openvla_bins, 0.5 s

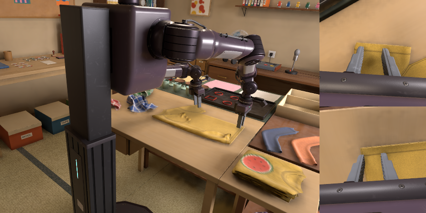R 418 93 1203, -6 92 39, -60 28 -75, 30. L 231 -14 1418, 13 88 46, 37 39 -84, 33. Base. Camera 1332, 6 -92 -39

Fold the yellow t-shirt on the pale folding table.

128 131 128 128 128 128 55 128 130 129 128 128 128 65 128 128 128
